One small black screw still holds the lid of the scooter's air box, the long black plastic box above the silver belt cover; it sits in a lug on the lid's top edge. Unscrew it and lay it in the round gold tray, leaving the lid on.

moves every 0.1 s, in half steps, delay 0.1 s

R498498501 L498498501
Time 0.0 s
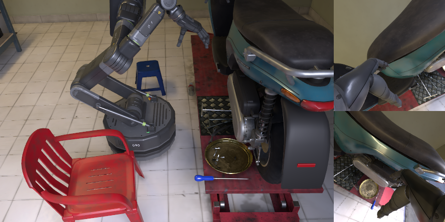C540 R521646539500600500600500498096t515488623i521606624m504606625r487607622l472604602e443647513 L561636643500600500400500502096t515512623i521394624m504394625r487393622l472396602e525604721

Rt507504501i500503499m500501500
Rt537527501i501509496m500509499r500504499
R498496504t557557487i503525486m500522495r499513495l497504497 L498498504
Rt549581466i505530479m500538483r497528485l494509493
Rt509585453i504527478m500534480r496530480l490516486
Rt485559465i503515485m501521484l491516485
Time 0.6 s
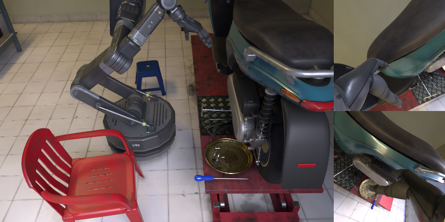C540 R521646539500600500600500498072t575542611i524628612m504631619r486622616l469607601e443647513 L561636643500600500400500502096t515512623i521394624m504394625r487393622l472396602e525604721

Rt480530482i501505495m501508492r498509492l495507493
Rt490509495i500499500m500502498l498503497
Rt496502500i499482510m500489508r500496504l499502497
Rt502497502i498460510m500464517r502476513l501491505
Rt501497503i497450500m500444510r503453513l504471510
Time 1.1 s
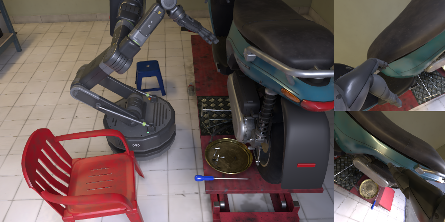C540 R521646539500600500600500498025t559601576i526633608m504649606r483642601l461619590e443647513 L561636643500600500400500502096t515512623i521394624m504394625r487393622l472396602e525604721

Rt503497502i498464491m500451497r503451502l506456503
Rt504497501m500471492r502465494l505465495
hold
Rt502498501m500496499r500493496
Rl501497498
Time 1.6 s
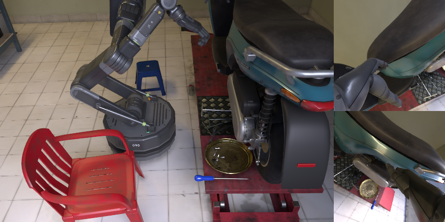C540 R521646539500600500600500498000t564597579i523581605m505586612r487582608l468572593e443647513 L561636643500600500400500502096t515512623i521394624m504394625r487393622l472396602e525604721

R498500501 L497496502
R498504501r500499500e504510502
R498510501e508522501 Le502504496
R500514503e514530502 L498496501
R500520503e516536501 Le505512494
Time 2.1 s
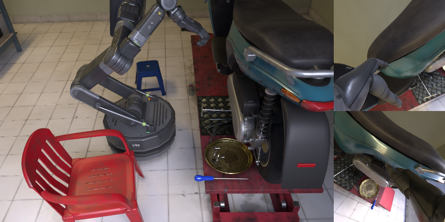C540 R521647539500600500600500498000t564596580i523581605m505584611r487578606l469569592e444649513 L561635643500600500400500502096t515512623i521394624m504394625r487393622l472396602e525604721

R500522503e517540503 L498492501e505514494
R498530501e517548503 Le510522493
R498530501500500500500e520552503 Le509520491
R498538501e521556502 Le510524490
R500540503e524560503 Le510524490
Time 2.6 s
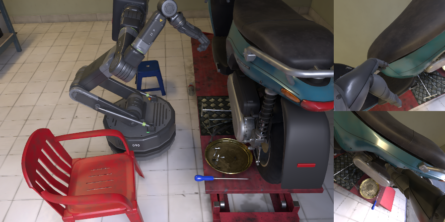C540 R521654539500600500600500498000t564596580i523581605m505584611r487578606l469569592e448659514 L561635643500600500400500502096t515512623i521394624m504394625r487393622l472396602e527609720

R500544503e524564503 L497494502e512526489
R500544503e527566503 Le511528487
R498548501e528568502 Le512530486
R498546501498500501500e530568501 Le511530485
R498548501e528568502 Le512532482
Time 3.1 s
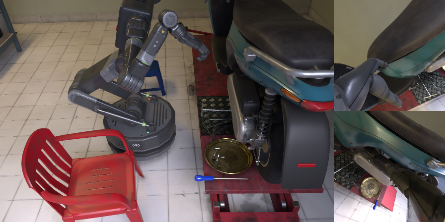C540 R522665539499600500600501498000t564596580i523581605m505584611r487578606l469569592e453675514 L561635643500600500400500502096t515512623i521394624m504394625r487393622l472396602e530615718

R498546501e526566501 Le510530483
R497546502e526566501 Le510530483
R497544502e526562499 L497498502e509530481
R498540504e525558497 Le508532480
R498540501e519552496 L498500501e506532478
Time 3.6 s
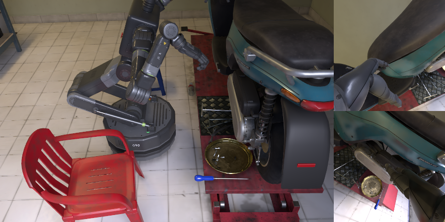C540 R522677539499600500600501498000t564596580i523581605m505584611r487578606l469569592e460691515 L561635643500600500400500502096t515512623i521394624m504394625r487393622l472396602e532623714

R498534501e511544495 Le503528480
R497530502e505536497 Le500520486
R495526503e500530497 L497498502e495514489
R497522502e499526498 Le493512493
R497518502e499522498 L500504503e495512493
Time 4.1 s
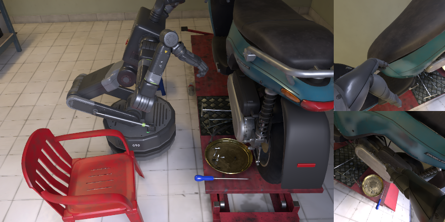C540 R521687539499600500600501498000t564596580i523581605m505584611r487578606l469569592e463703514 L561635643500600500400500502096t515512623i521394624m504394625r487393622l472396602e532629710

R498512501502500499500e499516498 Le497508495
R497506502e497512500
R497502502
hold
hold
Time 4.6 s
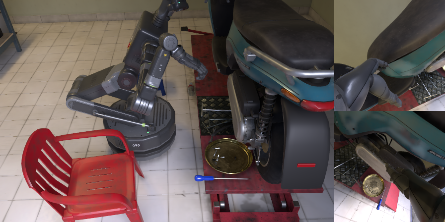C540 R521689539500600500600500498000t564596580i523581605m505584611r487578606l469569592e463705514 L561635643500600500400500502096t515512623i521394624m504394625r487393622l472396602e531630710

hold
hold
R498498501
E497494
E487473
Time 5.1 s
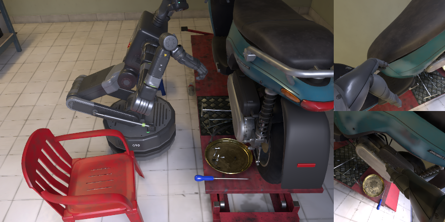C540 R521689539499600500600501498000t564596580i523581605m505584611r487578606l469569592e463705514 L561636643500600500400500502096t515512623i521394624m504394625r487393622l472396602e531630710

E471443
E458417
E454410
E462425
hold
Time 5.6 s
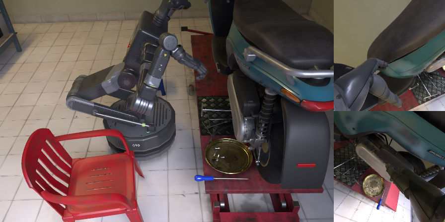C540 R521689539499600500600501498000t564596580i523581605m505584611r487578606l469569592e463705514 L561636643500600500400500502096t515512623i521394624m504394625r487393622l472396602e532630710

hold
hold
hold
hold
hold
hold
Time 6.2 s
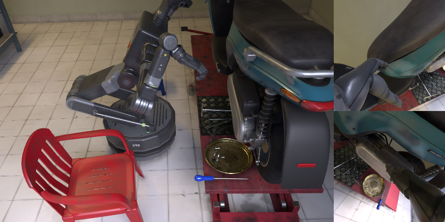C540 R521689539499600500600501498000t564596580i523581605m505584611r487578606l469569592e463705514 L561636643500600500400500502096t515512623i521394624m504394625r487393622l472396602e532630710

R498522493499508499500e479520508
R498550482498520496500e454536521
R495584466498534496500e414558536
R495606455500542494500e388556553
R491620449497546495500e389558564
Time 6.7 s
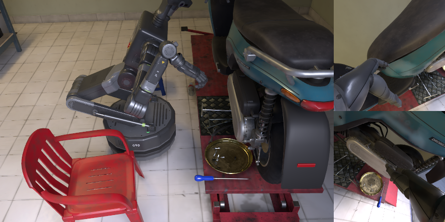C540 R521701534501600500598499482000t564596580i523581605m505584611r487578606l469569592e454711517 L561636643500600500400500502096t515512623i521394624m504394625r487393622l472396602e532630710

R493622448497548495500e408558568
R493622448497550492500e425558572
R494624449497550492500e440554570
R494624449497550492500e460560569
R496624451498548493500e477560562
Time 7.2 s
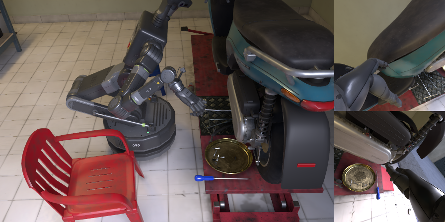C540 R521734520506600497581493442000t564596580i523581605m504584611r487578606l469569592e430727534 L561636643500600500400500502096t515512623i521394624m504394625r487393622l472396602e532630710

R496626448498548493500e488558559
R496624451497548495500e496554553
R497624449497550495500e510558549
R497622449497550492500e521560548
R496626448497550492500e531564549
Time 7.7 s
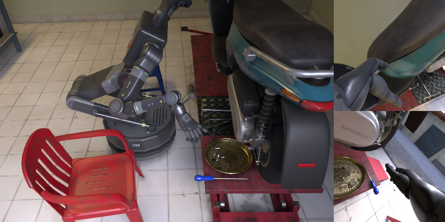C540 R520761508508599493554490417000t564596580i523581605m504584611r487578606l469569592e428738545 L561635643500600500400500502096t515512623i521394624m504394625r487393622l472396602e532630710

R497626449498550493500e542564546
R499624451498548493500
R499620451497546495500
R500606457497542495500
R502586464497534495500
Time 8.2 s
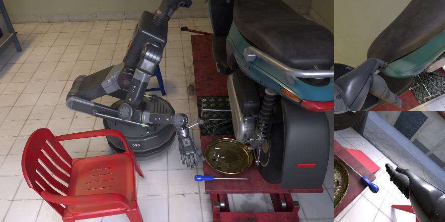C540 R520792495510599488517487402000t564596580i523581605m504584611r487578606l469569592e437752557 L561636643500600500400500502096t515512623i521394624m504394625r487393622l472396602e532630710

R503560476498526496500
R500542482499518499500
R501520490499510499500
R500508497
hold
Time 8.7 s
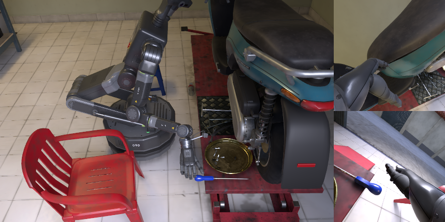C540 R520804490510599486500486401000t564596580i523581605m505584611r487578606l469569592e446759562 L561636643500600500400500502096t515512623i521394624m504394625r487393622l472396602e532630710

hold
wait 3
R500494500
hold
hold
R499496501
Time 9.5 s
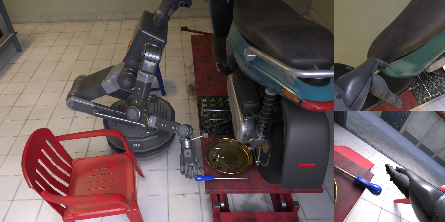C540 R521804490510598486500486401000t564596580i523581605m505584611r487578606l469569592e447759562 L561636643500600500400500502096t515512623i521394624m504394625r487393622l472396602e532630710

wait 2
R515516495499500499500e514502494
R532534491496500496500
R545546489494500497500
R543546490494500497500
R534546492
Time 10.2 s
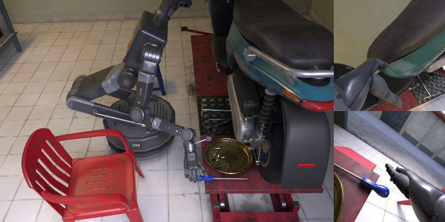C540 R527811489511598484499484401000t564596580i523581605m505584611r487578606l469569592e451761561 L561636643500600500400500502096t515512623i521394624m504394625r487393622l472396602e532630710

R521548495
R511546499
R510542501
R507534504
R506526505
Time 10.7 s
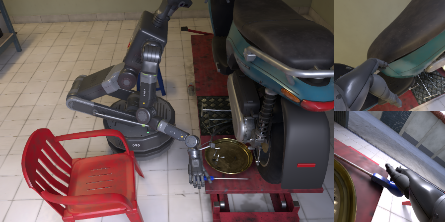C540 R532823488512598483499483402000t564596580i523581605m505584611r487578606l469569592e461763563 L561636643500600500400500502096t515512623i521394624m504394625r487393622l472396602e532630710

R502516510
R502510510
R500504508
hold
R499500501
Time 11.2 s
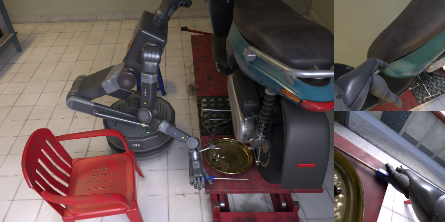C540 R532826490512598482499482402000t564596579i523581605m504584611r487578606l469569592e462764564 L561636643500600500400500502096t515512623i521394624m504394625r487393622l472396602e532630710

hold
Rt501499501
hold
R499494501
R499490501t500499501
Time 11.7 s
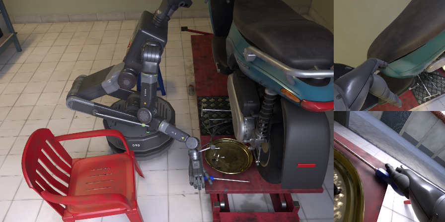C540 R532826490512598482499482402000t565596580i523581605m505584611r487578606l469569592e462764564 L561636643500600500400500502096t515512623i521394624m504394625r487393622l472396602e532630709

R499488504500502500500
R500490508499506499500
R502494513499510499500
R502498515500512497500t500501499
R502498513500510497500
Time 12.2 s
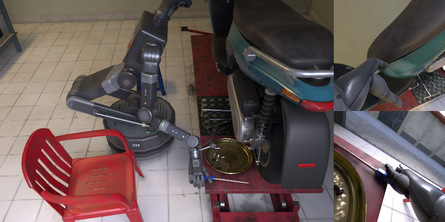C540 R532825491512598482495482402000t565595580i523581605m505584611r487578606l469569592e462764566 L561636643500600500400500502096t515512623i521394624m504394625r487393622l472396602e532630709

hold
Rt499500500
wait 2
Ri501494504m499493504r499494504l498495503
Rl499491497
Ri501489496m500488496r500488496l499490496
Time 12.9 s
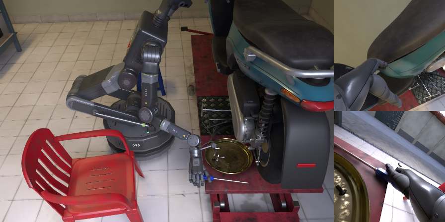C540 R532825492512597481491482402000t564596579i523580606m504583613r486577607l468568592e463765568 L561636643500600500400500502096t515512623i521394624m504394625r487393622l472396602e532630709

Ri500488496m501487495r501488495l501491495
Ri499489495m501488494r501489494l502492495
Ri499490494m501489494r501490494l502493495
Ri499490494m500489493r501490493l502493494
Ri499491493m500490492r501491493l502494494
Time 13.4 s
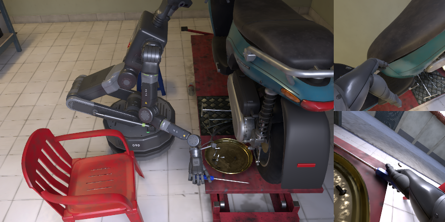C540 R533825492512597481491482402000t564596579i523562602m505564607r487559602l469553585e463765568 L561636643500600500400500502096t515512623i521394624m504394625r487393622l472396602e532630709

Ri499492493m500491492r501492492l503495493
Ri499493492m500492491r501492492l502495493
Ri499493492m500493491r501493491l502496493
Ri499495494m500494491r501494491l501497493
Rt501499501i500498497m500494491r501495491l501497493
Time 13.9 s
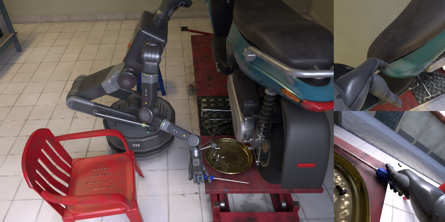C540 R533825492512597481491482402000t564596579i521549590m505549593r489545589l473544574e463765568 L561636643500600500400500502096t515512623i521394624m504394625r487393622l472396602e532630709

Ri500495492m501494493r501495492l501497495
Ri500495491m501496491r501496491l501498493
R499498501m501496490r500497491l501499493
Rt501499501i499499497m500497490r500498491l501499493
R499500501500500503500i500501499m500498490r500499491l501498495
